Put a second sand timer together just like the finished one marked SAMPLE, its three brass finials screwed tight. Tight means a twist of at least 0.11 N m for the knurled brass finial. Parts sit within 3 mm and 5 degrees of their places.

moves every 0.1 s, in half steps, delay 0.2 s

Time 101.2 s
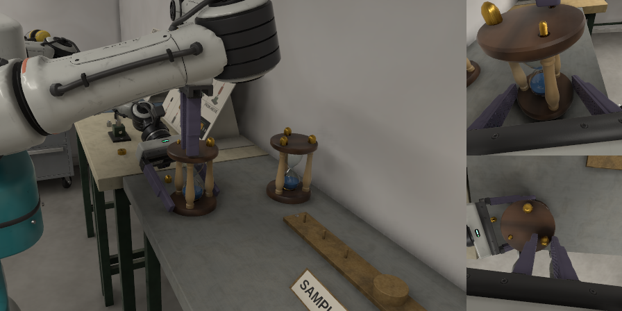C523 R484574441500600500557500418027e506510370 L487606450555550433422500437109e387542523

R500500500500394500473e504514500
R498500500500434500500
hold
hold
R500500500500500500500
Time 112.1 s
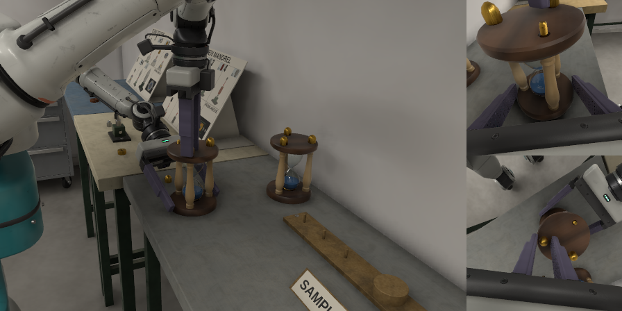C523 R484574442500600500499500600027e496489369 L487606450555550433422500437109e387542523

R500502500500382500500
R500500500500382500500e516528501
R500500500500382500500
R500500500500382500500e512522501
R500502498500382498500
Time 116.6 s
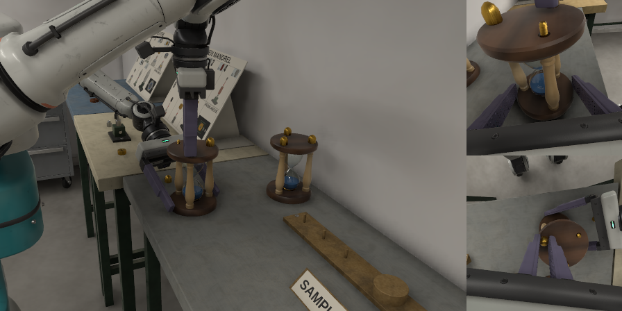C523 R484574441500600500504500600017e496489369 L487606450555550433422500437109e387542523

R498500500500618500500
R500500500500610500510e474470509
R500500500500568500500
R500500502500524500500
R500500500500504500500
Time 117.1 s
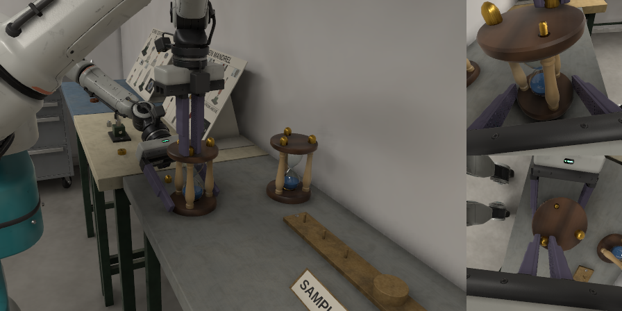C523 R484574441500600500584500554023e490481371 L487606450555550433422500437109e387542523

hold
hold
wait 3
R500500500500452500500
R500500500500404500500e522526495
R500500500500388500500
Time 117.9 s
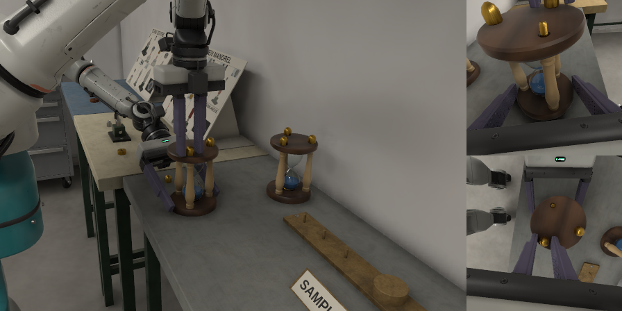C523 R484574441500600500583500556027e491483370 L487606450555550433422500437109e387542523

R500500500500386500500
R500500500500386500500e520528497
R500500500498386500500
R500500500500386500500
R500502500500386500500e516526499
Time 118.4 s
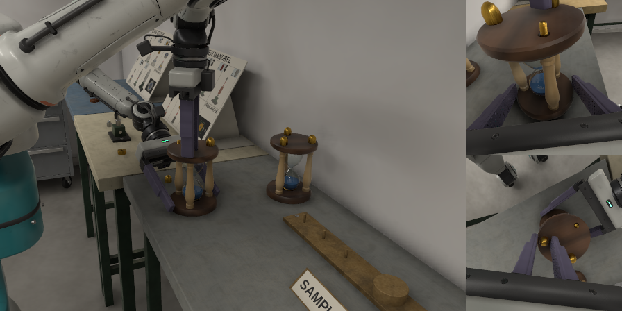C523 R484574441500600500492500600027e497491369 L487606450555550433422500437109e387543523

R500502500500386500500
R500500500500386500500
R500500500500386500500e512522501
R500500500500386500500
R500500500500386498500
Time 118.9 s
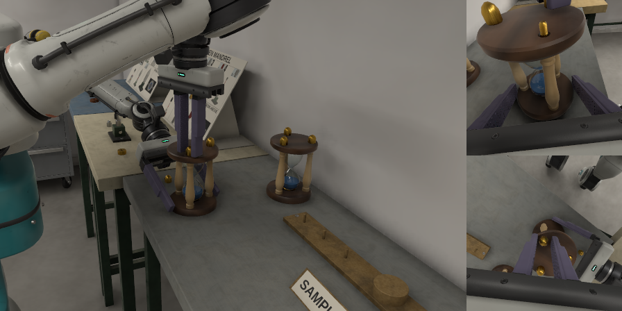C523 R484574441499600500408499540027e502498369 L487606450555550433422500437109e387542523

R500500500500386500500e508522502
R500500500500386500500
R500500500500386500500e506518502
R500500500500386498500
R498500500500386500500e506518502
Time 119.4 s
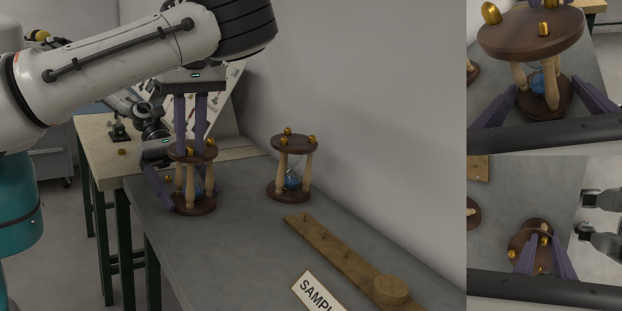C523 R484574442500600500422500438027e504504369 L487606450555550433422500437109e387542523

R500502500500386500500
R500500500500386500500e504516502
R500500500500386500500
R500500500500384500500e504514502
R500500500500384500500
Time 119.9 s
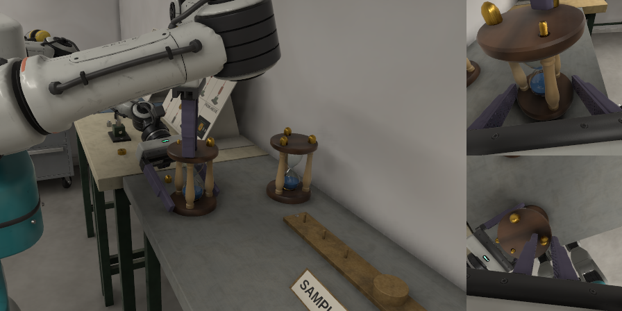C523 R484574441500600500518500402027e506510370 L487606450555550433422500437109e387543523

R500500500500394500473
R500500500500434500500
hold
hold
hold
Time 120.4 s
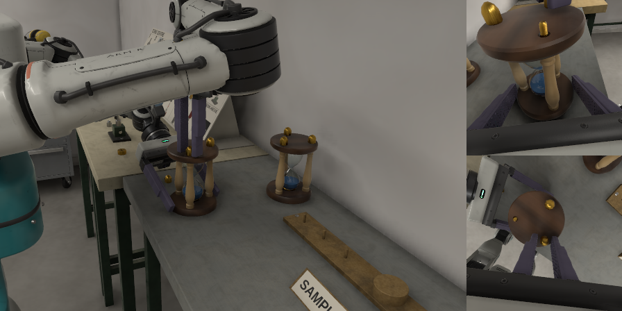C523 R484574441500600499585500448017e506513370 L487606450555550433422500437109e387542523

R500500500500500500500
R500500500500508500500
R500500500500546500500e498490498
R500500500500588500500
R500500500500606500500e496482496
R500500500500610500500
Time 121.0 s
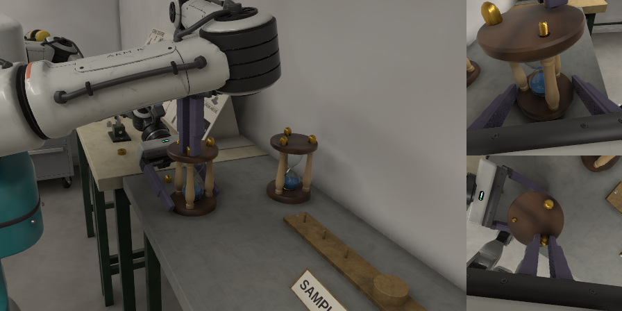C523 R484574441500600500570500429017e506512370 L487606450555550433422500437109e387542523

R500500500500610500500e494480498
R500500500500610500500
R500500500500610500500
R500500500500610500500e494480500
R500500500500610500500
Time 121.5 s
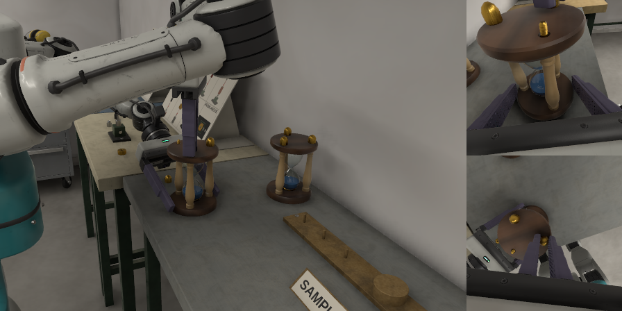C523 R484574441499600500475500403017e505507369 L487606450555550433422500437109e387542523

R500500500500610498500
R500500500500610500500e490476501
R500500500500610500500
R498500500500610500500
R500500500500610500500e490478501
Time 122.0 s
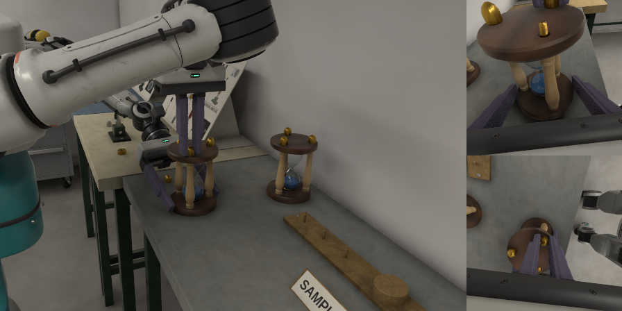C523 R484574441500600500404500473017e503501369 L487606450555550433422500437109e387542523

R500500500500610500500
R500500500500610500500e486474501
R500500500500610500500
R498500500500610500500e484472503
R500500500500610500500
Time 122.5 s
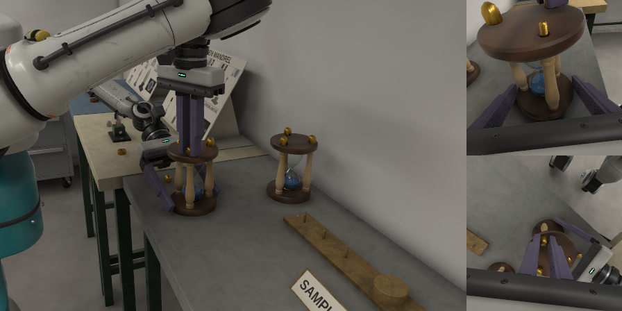C523 R484574441500600500428500569017e500495369 L487606450555550433422500437109e387543523

R500500500500610500500
R500500500500610500500e480472505
R500500500500610500500
R500500500500612500500e478470505
R500500500500608500500
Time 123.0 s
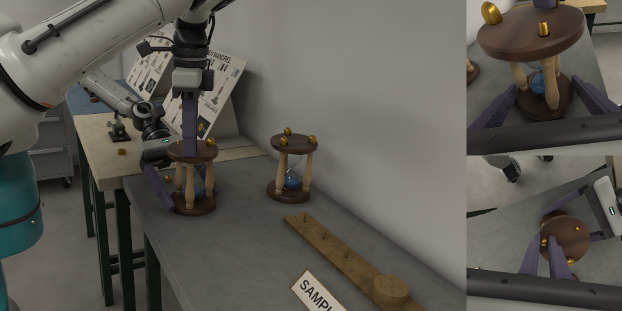C523 R484574441500600500523500597017e495487370 L487606450554550433422500437109e387543523

R500500502500584500500
R500500500500554500500
R500500500500530500500e488488501
R500500500500516500500
R500500500500508500500
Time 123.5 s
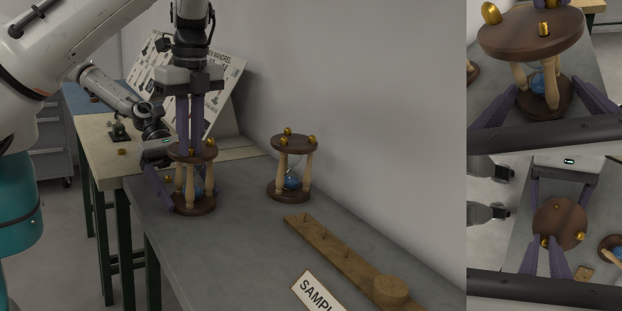C523 R484574442500600500583500556017e491482371 L487606450554550433422500437109e387543523

hold
hold
R500500500500500500515 L500500500500498500519
hold
hold
hold
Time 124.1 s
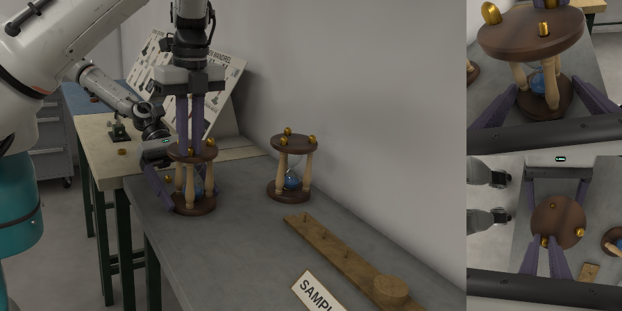C523 R484574442500600500585500552017e490482371 L487606450554550433422500437109e387542523

hold
hold
R500484500 L491492512
R502456498 L474476533
R519450485512502507540 L461462550e445476515
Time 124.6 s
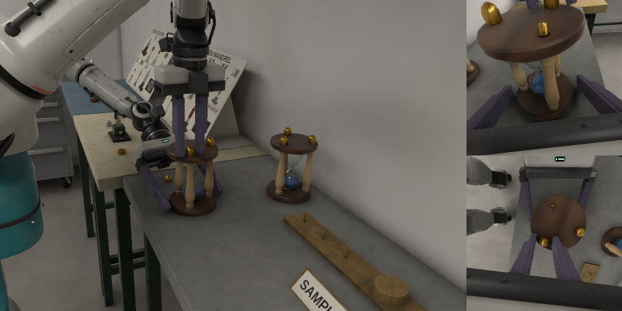C523 R484574441500600500585500552032e490482371 L486606450555550433423500437128e386542524

R546472460533506518540 L453458556e433474514
R557506449547506529540 L455460554e433478510
R544534462552504531540 L462464546e440482507
R523552485553502529540 L472478537506496506460e464468504
R506564500553500529540 L487498527517488517460
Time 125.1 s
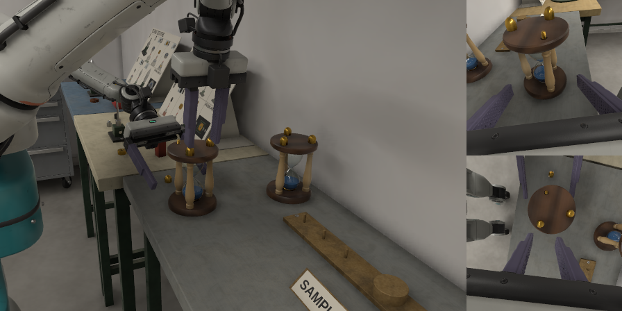C523 R493568434485595526587500549066e500492339 L476596463555550434423500436128e369536527

R500566506549500529540 L497510518527482525460
R498560506543500524520 L497514516532476532500
R498552508537500522500 L493514522534474536460e578350458
R496548506535500520500 L490514530536470546460e598344431
R498544506533502518500 L486514535539462554460e605376417
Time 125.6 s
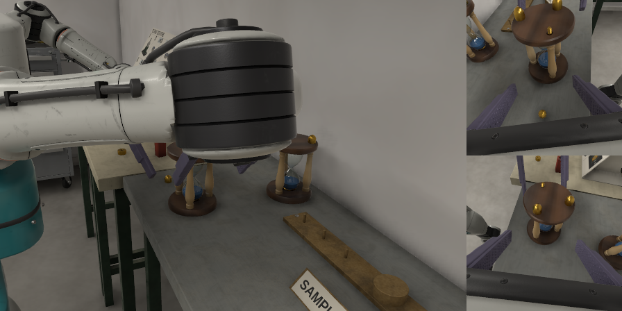C523 R494585434464568563587500549128e504521319 L472597469551573454434500425090e378509523

R502530502523502511500 L484512533539460558460e596436431
R500512500 L482510529533462560474e591494455
L483508523523468551500e576522472
L487504513516476539500e559526479
L492502506509486522500e535516486
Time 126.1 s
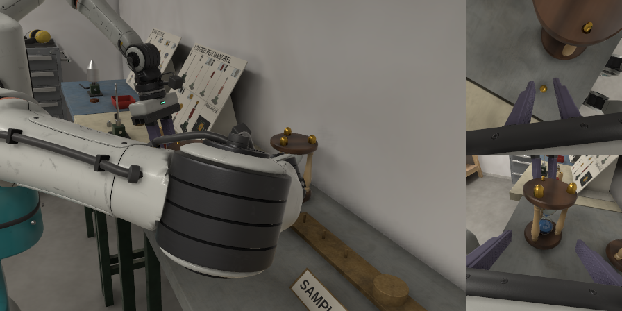C523 R494592435458550576587500549128e503532316 L468600478514599494462500408036e402495508

Le514508495
L498500500500500502500
hold
L500502500
L500514498e504512504
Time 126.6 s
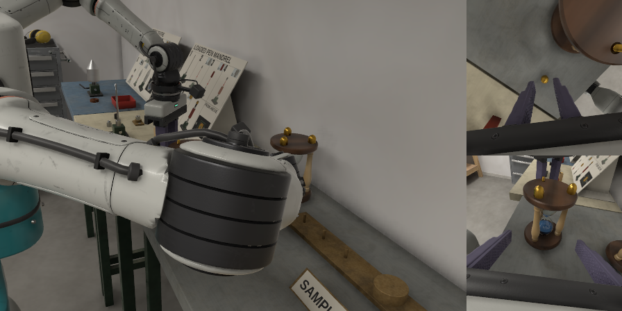C523 R494592435458550576587500549128e503532316 L467600479500600500470500405036e407497507

L500532498e507530510
L502540498e509534511
L502538498500498500464e507534510
R500500500 L500524498e504524508
L500510500500500500500
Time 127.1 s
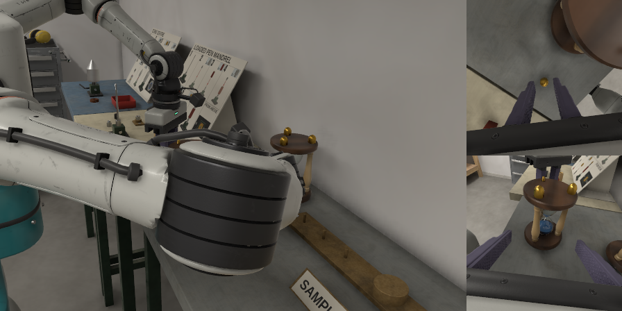C523 R494592435458550575587500549128e503532316 L467607479500600500470500405036e409504509

hold
hold
hold
hold
hold
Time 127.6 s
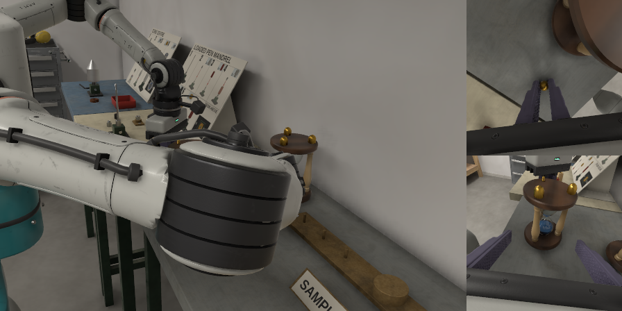C523 R494592435458550575587500549128e504532316 L467609479500600500470500404017e409505509

R489516517e505520514 L500466500500498500500
R480532537e510538529 L502430496500490500500
R476536545e512536535 L507414486500462500500
R476532545 L509416474500432500500
R476532545 L514420469500418500500
R476530545 L516426467500414500500
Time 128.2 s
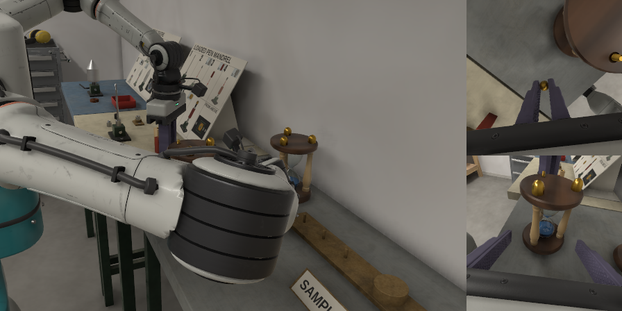C523 R490599443458550575587500549128e506539324 L468595476500600500490500400017e406496506

R476528541 L516428467500412502500
R480524535500500500472 L516428467500410500500e505448452
R489514521 L514430467500410500500e501448448
L514430467500412500500
L514430467500412500500
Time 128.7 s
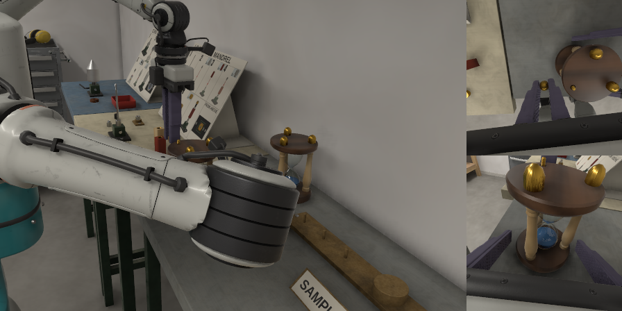C523 R483606454457550575587501549128e508544334 L472574467500600500567500426017e406482495

L516438465500412500500
L514474469500420500500
L511516475500432500500
L507546484500456500500
L502556494500482500500
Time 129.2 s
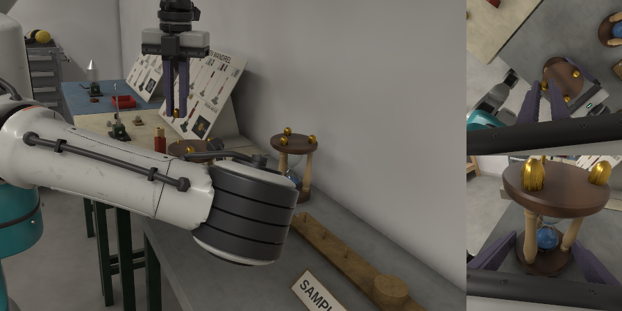C523 R483606454458550575587501549109e508544334 L476561459500600500600500496017e408474482

L500536498
L500512500
L500502500500500500500
hold
hold
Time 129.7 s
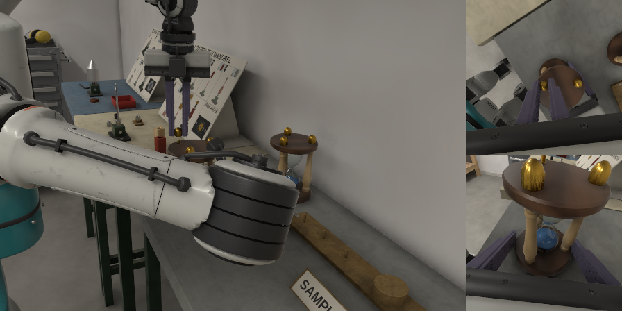C523 R483606454458550575587501549109e508544334 L476570457500600500600500510017e411476481

L500508500
L502516500
L502518500e507512510
L502514500e507514514
L500510502e503508510
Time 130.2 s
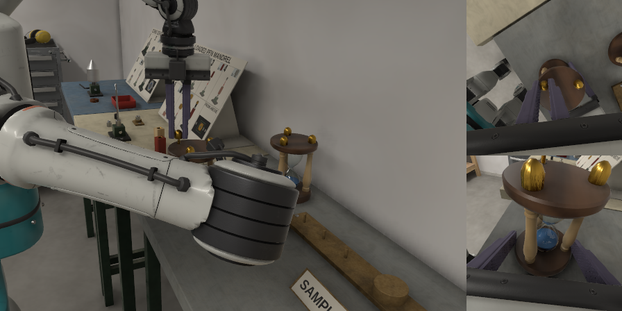C523 R483606454458550575587501549109e508544334 L477572457500600500600500510017e412477482

L500504502500506500500
L500504502500546500500
L500504502500588500500
L500504502500606500500
L500504502500610500500
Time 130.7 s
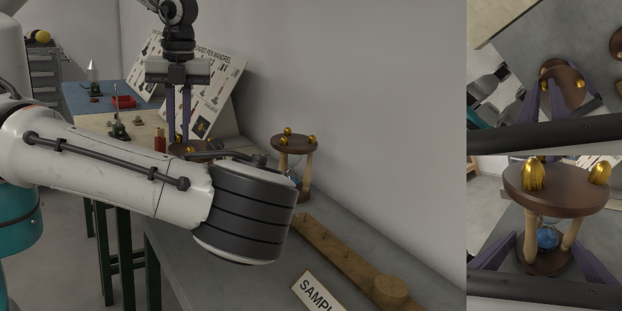C523 R483606454458550575587501549109e508544334 L477573457500600500599500486017e413481487

L500502502500612500500
L500502502500612500500
L500502502500612502500e505528520
L500502502500612502500
L500502502500612500500
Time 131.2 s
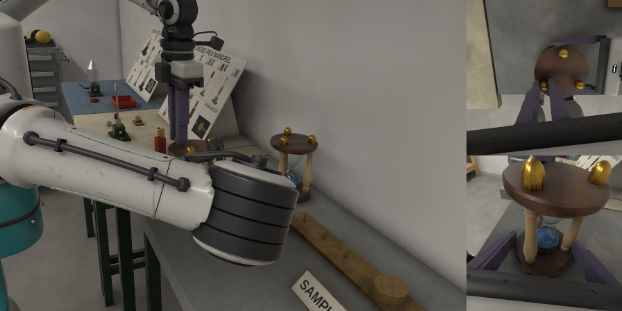C523 R483606454458550576587501549109e508544334 L477574457500600500539500408017e414489494

L500502502500612500500
L500502502500610502500e505524514
L502502502500610502500
L500502500500612500500
L500502500500610500500
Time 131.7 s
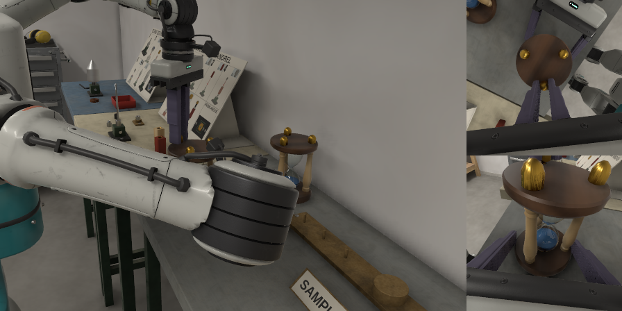C523 R483606454458550575587501549109e508544334 L477574457500600500440500420017e415496499

L500502502500610502500e506522508
L500502502500610502500
L500502502500610500500
L500502500500610500500
L500502500500610502500e506520504
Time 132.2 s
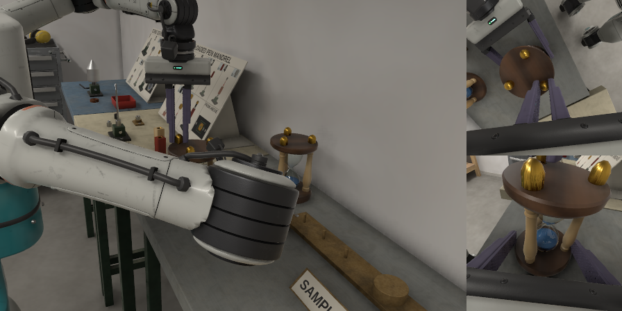C523 R483606454458550575587501549109e508544334 L477574457500600500401500512017e416503502

L500502500500610502500
L500502502500610500500
L500502502500610500500e504514502
L500502502500610502500
L500502500502604500500
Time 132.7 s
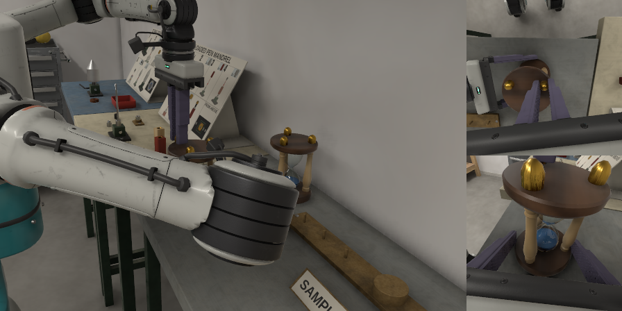C523 R483606454458550575587501549109e508544334 L477574457501600500460501592017e417508503

L500502500502564500500
L500502502500522500500
hold
hold
L500502500502500500510
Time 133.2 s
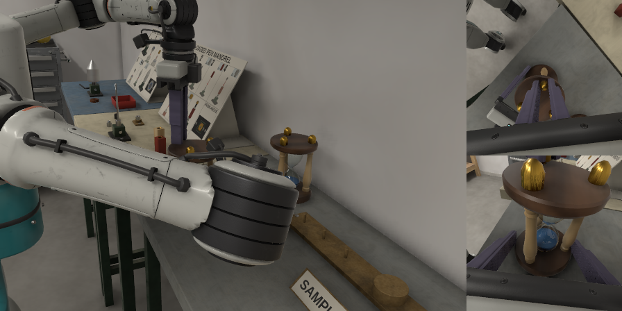C523 R483606454458550575587501549109e508544334 L477574457500600500519500598017e418510504

hold
hold
L500502502500498500500
hold
hold
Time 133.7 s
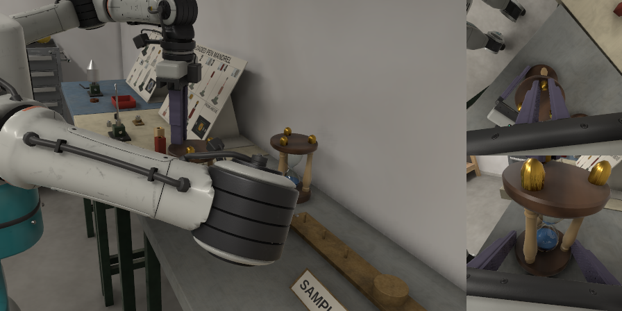C523 R483606454458550575587501549109e508544334 L477574457500600500519500598027e418510503

L500498500500492500500
L500498500500450500500
L500500500500406500500e498484496
L500500498500386500500
L500500498500382500500
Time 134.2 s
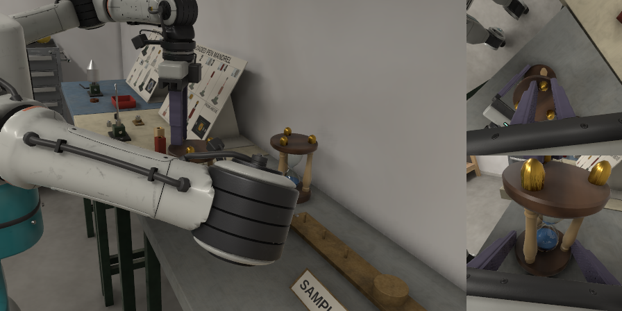C523 R483606454458550575587501549109e508544334 L477574457500600500493500600027e417508503

L500498500500382500500e496478494
L500500500500382500500
L500498500500382500500
L500500498500382500500e494476492
L500500500500382498500
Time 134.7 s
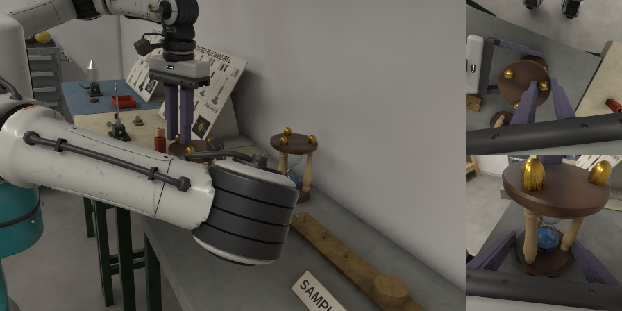C523 R483606454458550575587501549109e508544334 L477574457500600500408500538027e417503502

L500500500500382498500
L500500500500382500500e495474490
L500498500500382500500
L500498500500382500500
L500500500500382500500
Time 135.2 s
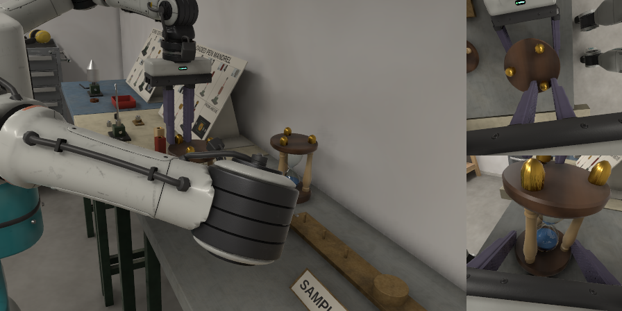C523 R483606454458550575587501549109e508543334 L477574457500600500425500434027e415496499

L500500500500382498500e493468482
L498500500500382500500
L500498500500382500500
L500500500500382500500
L500500500502382500500e494466470
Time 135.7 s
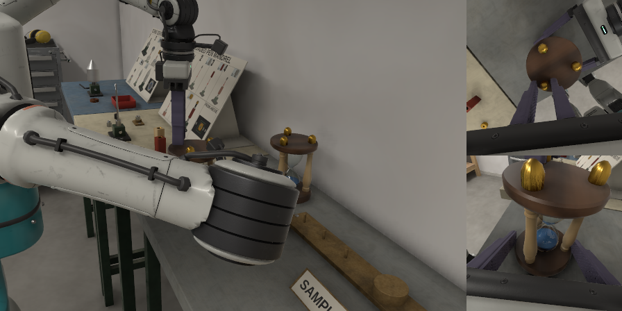C523 R483606454458550575587501549109e508544334 L477574457500600500527500404027e414489494

L500500500502382500500
L500498500500382500500
L500498500500382500500
L500500500500382500500
L500500500500390500473
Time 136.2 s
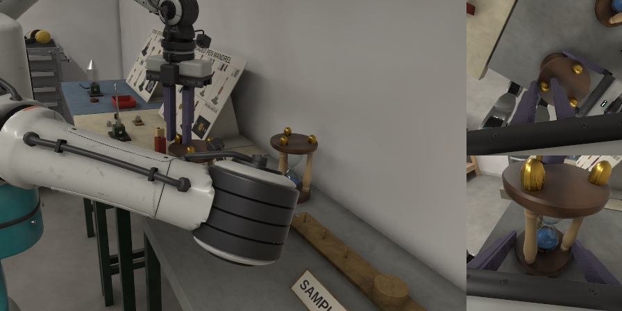C523 R483606454458550575587501549109e508544334 L477574457500600500598500482027e412480486

L498500500500432500500
L500500500502476500500
hold
hold
hold
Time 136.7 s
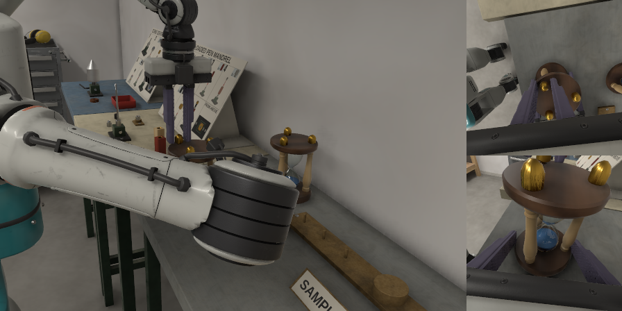C523 R483606454458550575587501549109e508544334 L477574457500600500589500545017e412477481

L500500500500508500500
L500500500500550500500
L500500500500594500500e503520528
L500500500498614500500
L500500500498618500500
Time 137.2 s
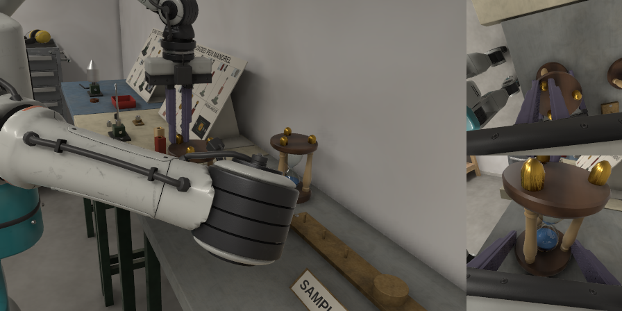C523 R483606454458550575587501549109e508544334 L477574457500600500598500520017e412479484

L500500500500618500500
L500500500500618500500
L498500500500618502500e505528524
L498500500500618502500
L498500500500618502500
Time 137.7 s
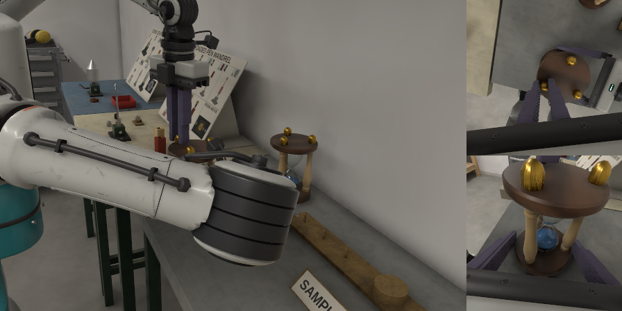C523 R483606454457550575587501549109e508544334 L477574457500600500562500421017e414487493

L498500500500618502500
L498500502500618502500e505524516
L500500502500616502500
L500500500500616500500
L500500500500618500500
